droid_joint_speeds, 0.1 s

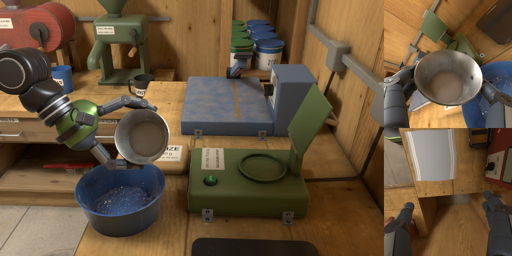R joints 42 64 22 -28 -115 -47, 528 -682 1086, 0 0 -100, 100 0 0, 126, tips 0 -75 146, 12 74 147, -12 74 147. L joints 2 -29 126 12 -62 32, 462 245 1023, 89 27 -37, -15 -58 -80, 86, tips 0 52 145, 12 -54 147, -12 -49 146. Torso joints 761. Camera 590 -293 1350, -5 87 -49, 100 5 -1

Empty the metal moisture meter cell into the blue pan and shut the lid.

[0.00, -0.01, 0.03, 0.00, -0.01, -0.01, 0.00, 0.000, 0.000, 0.000, 0.000, 0.000, 0.000, 0.000, 0.000, 0.000, 0.44, 0.66, -0.69, 1.21, 0.11, -0.06, 0.43, 0.000, 0.000, 0.000, 0.000, 0.000, 0.000, 0.000, 0.000, 0.000, 0.000]
